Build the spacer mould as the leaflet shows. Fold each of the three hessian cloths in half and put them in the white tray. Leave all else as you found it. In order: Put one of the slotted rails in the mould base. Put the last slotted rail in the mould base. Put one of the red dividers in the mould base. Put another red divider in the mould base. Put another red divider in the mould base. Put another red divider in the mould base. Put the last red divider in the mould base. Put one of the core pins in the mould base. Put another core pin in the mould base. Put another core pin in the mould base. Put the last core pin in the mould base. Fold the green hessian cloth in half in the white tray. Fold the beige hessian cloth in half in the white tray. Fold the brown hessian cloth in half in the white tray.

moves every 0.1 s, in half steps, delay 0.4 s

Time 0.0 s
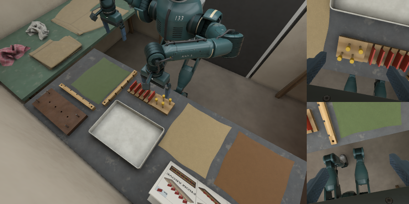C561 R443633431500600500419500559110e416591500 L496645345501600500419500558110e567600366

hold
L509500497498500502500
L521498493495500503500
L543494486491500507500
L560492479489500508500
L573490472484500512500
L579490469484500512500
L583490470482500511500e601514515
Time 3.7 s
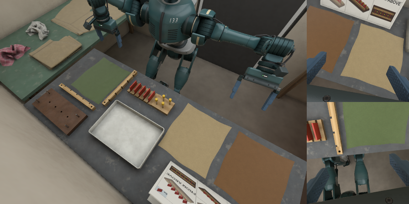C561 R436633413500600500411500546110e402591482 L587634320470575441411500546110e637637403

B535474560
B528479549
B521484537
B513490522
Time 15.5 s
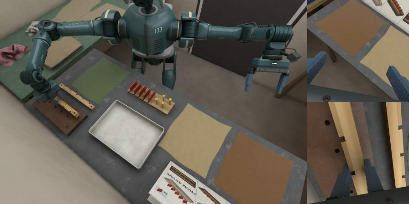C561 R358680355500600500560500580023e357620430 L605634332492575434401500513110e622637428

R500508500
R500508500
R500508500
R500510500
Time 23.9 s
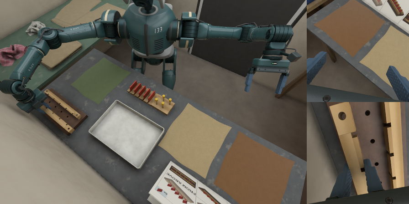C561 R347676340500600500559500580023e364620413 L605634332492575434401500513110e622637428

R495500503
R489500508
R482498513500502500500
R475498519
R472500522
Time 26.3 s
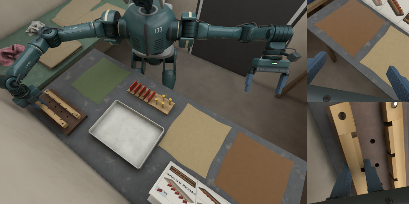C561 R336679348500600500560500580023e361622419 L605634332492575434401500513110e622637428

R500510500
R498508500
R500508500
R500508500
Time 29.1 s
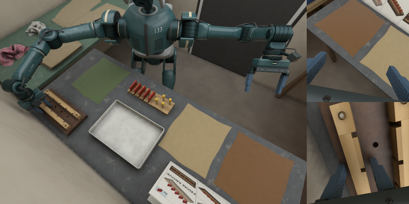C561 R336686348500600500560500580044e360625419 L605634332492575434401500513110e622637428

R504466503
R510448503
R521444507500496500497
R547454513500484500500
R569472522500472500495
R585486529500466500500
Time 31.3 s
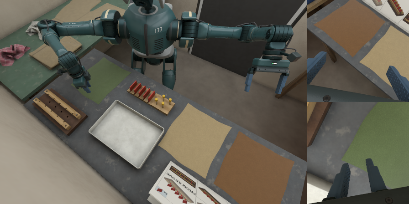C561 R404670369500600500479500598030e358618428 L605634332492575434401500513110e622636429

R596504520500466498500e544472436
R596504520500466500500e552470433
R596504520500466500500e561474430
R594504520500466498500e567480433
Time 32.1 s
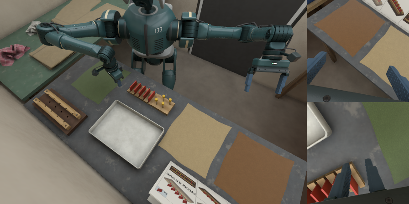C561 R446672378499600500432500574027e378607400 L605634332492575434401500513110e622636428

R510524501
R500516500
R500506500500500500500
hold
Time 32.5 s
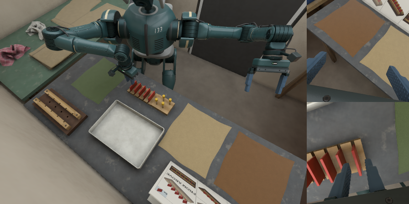C561 R460674381500600500421500561027e387606392 L605634332492575434401500513110e622636428

hold
R498506500
R498512500
R498522502500498500500
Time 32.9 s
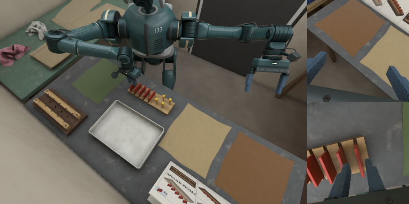C561 R461678381500600500420500560027e388608390 L605634332492575434401500513110e622636428

R500526502
R500528502
R498524502
R498520502
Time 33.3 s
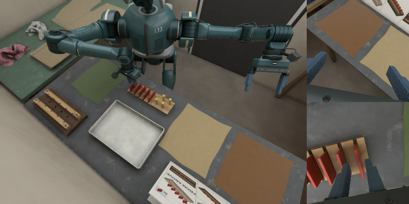C561 R461679381500600500420500560027e388609390 L605634332492575434401500513110e622636428

R500514500500498500500
R500506500
hold
hold
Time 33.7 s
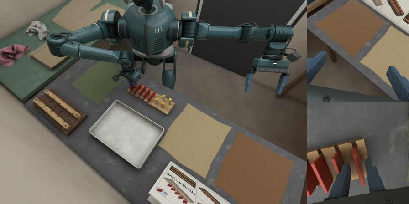C561 R461685382500600500420500559027e388612389 L605634332492575434401500513110e622636429

R500500500500500500473
hold
hold
hold
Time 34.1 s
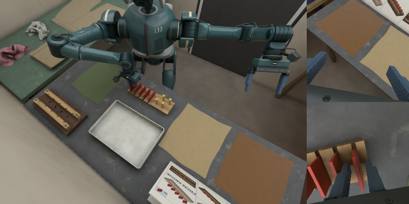C561 R460686382500600500419500559027e388612389 L605634332492575434401500513110e622636429

hold
hold
hold
hold
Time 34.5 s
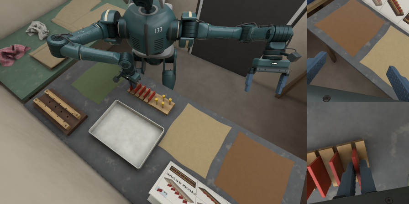C561 R460686382500600500419500559006e388612389 L605634332492575434401500513110e622636429

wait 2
R500486500e503484505
R500468500
R498446500
R492436499
R468450495
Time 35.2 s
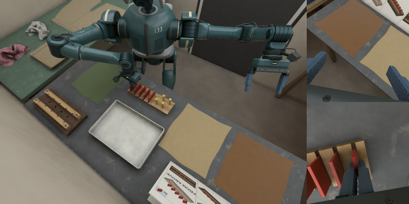C561 R460686382500600500419500559005e388612389 L605634332492575434401500513110e622636428

R441470491500502502500
R419488490
R411494489
R407498488e435522571
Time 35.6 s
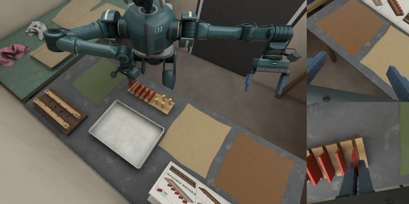C561 R459675382500600500419500559005e387607392 L605634332492575434401500513110e622636429

R407498488e443522572
R409498488e449524571
R407498488e455528570
R407498486e461526569
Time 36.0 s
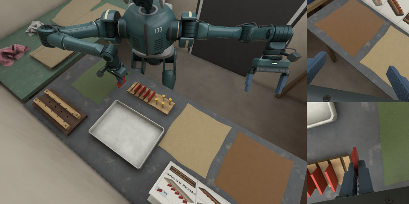C561 R440672379500600500419500559005e371611407 L605634332492575434401500513110e622636429

R409498486
R409498488
R407498488
R407498488
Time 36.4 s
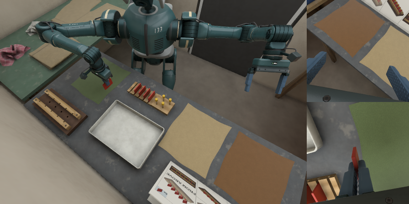C561 R423672377500600500420500559005e363615418 L605634332492574434401500513110e622636429

R409498488
R409498486
R409498486
R407498488
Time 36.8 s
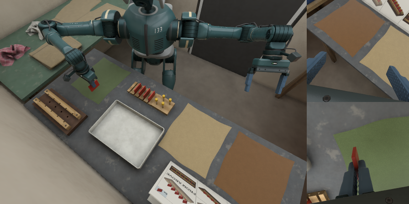C561 R404671374500600500420500559005e357621431 L605634332492575434401500513110e622637428

R407498488
R409498488
R409498486
R409498486e501494504
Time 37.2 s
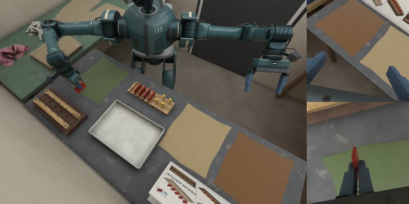C561 R384671372500600500420500559005e355625439 L605634332492575434401500513110e622637428

R407498488
R407496488
R409498488
R407498486
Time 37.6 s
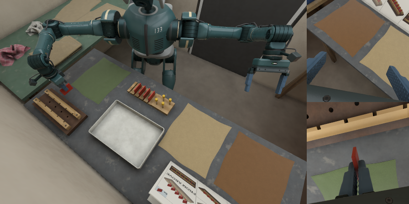C561 R365671369500600500420500559005e354627442 L605634332492575434401500513110e622637428

R411498487
R425502489
R441508491
R464514495
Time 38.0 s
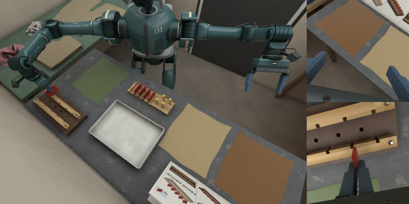C561 R346670367500600501420500559005e354626441 L605634332492575434401500513110e622637428

R484518498
R496512497
R500506500
hold
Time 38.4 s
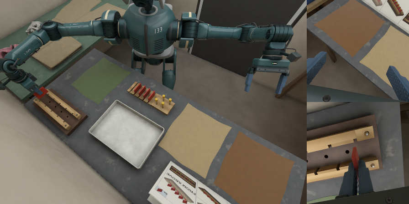C561 R331671365500600501420500559005e355625436 L605634332492575434401500513110e622637428

hold
R500502498
R501504494
R501504494
R501504494
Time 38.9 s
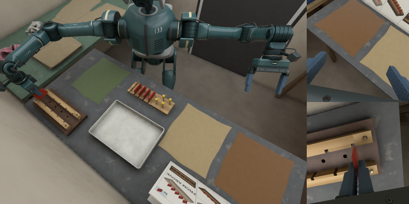C561 R330673365500600500420499559005e355625435 L605634332492575434401500513110e622637428

hold
hold
hold
R500502500
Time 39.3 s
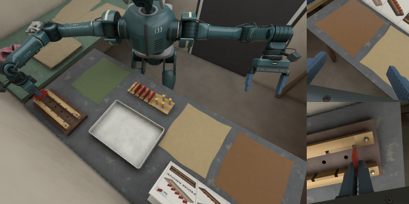C561 R330674364500600500420499559005e356625435 L605634332492575434401500513110e622637428

R500504500
R500508500
R500508500
R500510500
R500508500
R500508500
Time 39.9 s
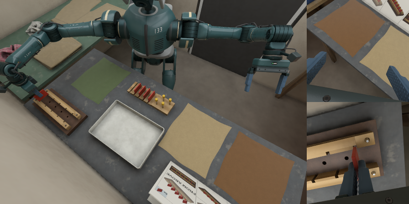C561 R330675364500600500420499559005e356625434 L605634332492575434401500513110e622637428

R500508500
R500510500
R500508500
R500508500
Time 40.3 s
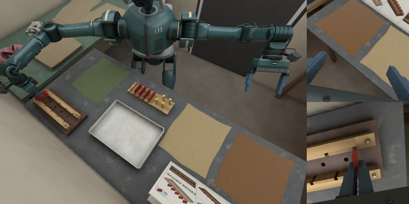C561 R330676364500600500420499559005e356626434 L605634332492575434401500513110e622637428

R500508500
R500508500
R500508500
R500510500
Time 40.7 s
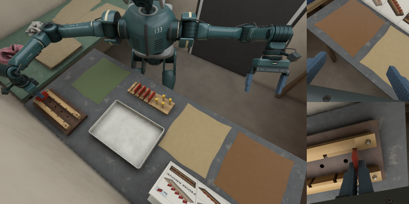C561 R330678364500600500420499559005e355626434 L605634332492575434401500513110e622637428

R500510500
R500508500
R500508500
hold
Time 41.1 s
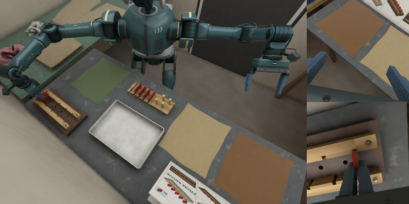C561 R330680364500600500420499559005e355627434 L605634332492575434401500513110e622637428

R500500500
hold
hold
hold
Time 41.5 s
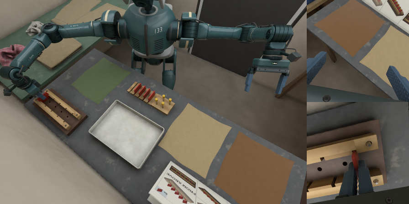C561 R330681364500600500420499559005e355627434 L605634332492574434401500513110e622637428

hold
hold
R500500500500500500519
hold
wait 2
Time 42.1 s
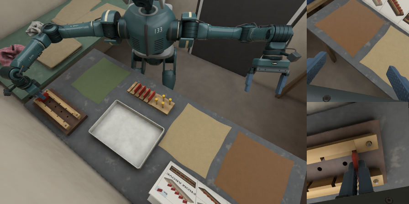C561 R330681364500600500420499559005e355627434 L605634332492575434401500513110e622637428

hold
hold
R500484502
R502468502
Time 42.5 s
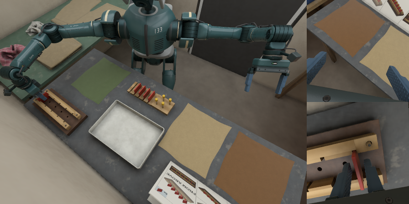C561 R330681364500600500420499559024e355627434 L605634332492575434401500513110e622637428

R510450499498500500500
R524448502
R552462504
R580486508
R594498508
R598500511
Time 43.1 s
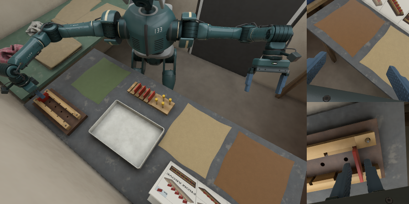C561 R332674364500600500420500559024e355625436 L605634332492575434401500513110e622637428

R600500509
R600502509
R600502509
R598500509e501492496
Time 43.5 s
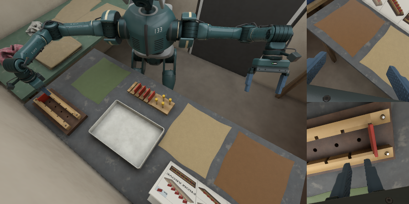C561 R345671365499600499420500559024e355626439 L605634332492575434401500513110e622637428

R600500509e504484484
R600500509
R598500509
R598500509
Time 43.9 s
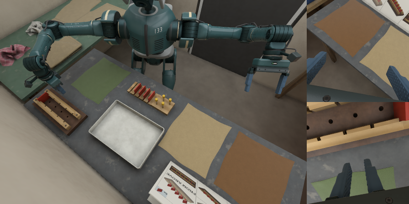C561 R368671367499600499420500559024e354626440 L605634332492575434401500513110e622637428

R600500509
R598500509
R596500508
R598500509e520474446
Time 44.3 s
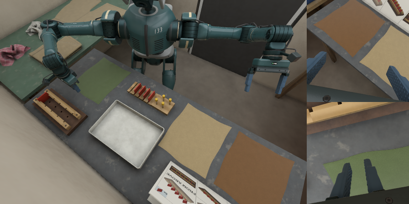C561 R386671369499600499420500560024e355624437 L605634332492575434401500513110e622637428

R598500509500500498500e527470441
R600500509e534468436
R598502511
R598500511500498498503
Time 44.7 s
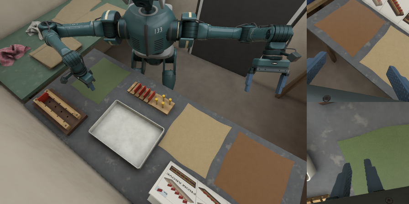C561 R409671371499600499420500559024e359619425 L605634332492575434401500513110e622637428

R596500508
R598500509500500498500
R600500509e567472431
R598498509e574472436
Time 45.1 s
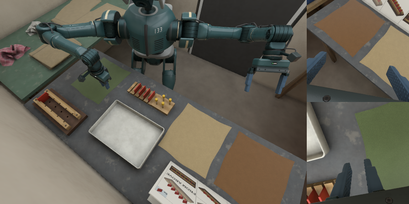C561 R427671373499600499420500560024e365614414 L605634332492575434401500513110e622637428

R596500508e578476441
R592504508e579486445
R568516504e561496459
R540530504
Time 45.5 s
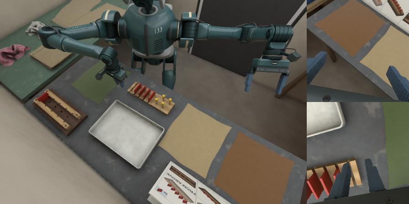C561 R450671375500600499419500559027e381608396 L605634332492575434401500513110e622637428

R516536502
R506532501
R500518500
hold
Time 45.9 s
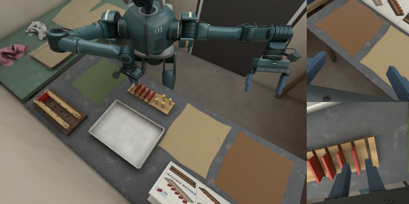C561 R466672376500600499419500559027e393606388 L605634332492575434401500513110e622637428

hold
hold
R500506500
R500512500
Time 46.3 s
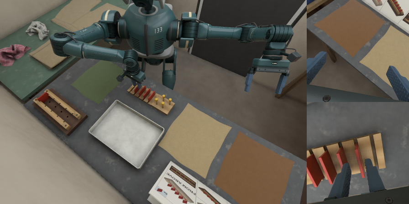C561 R468678376500600499419501559027e395608386 L605634332492575434401500513110e622637428

R500520500502498500500
R500524502
R500526502
R500524502
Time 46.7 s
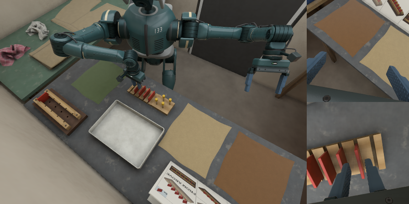C561 R468679376500600499419501559027e395609386 L605634332492575434401500513110e622637428

R500518500
R498512500
hold
R500502500
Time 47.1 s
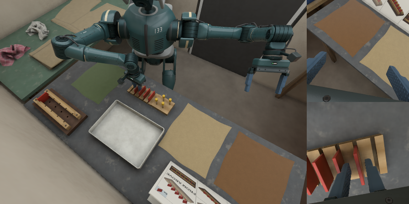C561 R468684376500600500419500559027e395611385 L605634332492575434401500513110e622637428

hold
hold
R500500500500500500473
hold
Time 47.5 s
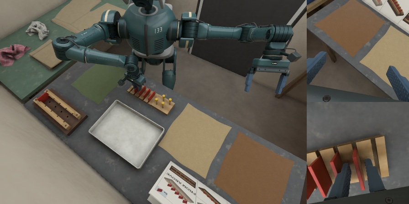C561 R468686376500600500419500559027e395613384 L605634332492575434401500513110e622637428

hold
hold
hold
hold
hold
